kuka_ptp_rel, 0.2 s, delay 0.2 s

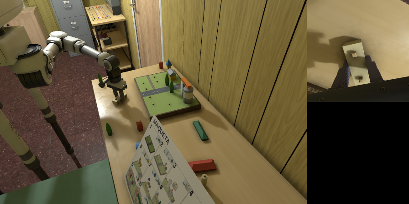R joints -92 93 103 135 97 79 89, 543 140 20, 0 -1 -100, -73 68 -1, 34. Torso joints 607. Base. Camera 646 -781 686, 8 78 -62, 98 -16 -8

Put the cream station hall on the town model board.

PTP_REL {A1 -0.23, A2 0.84, A3 -1.60, A4 0.36, A5 -1.68, A6 0.56, A7 0.10}
GRIP(0.0)
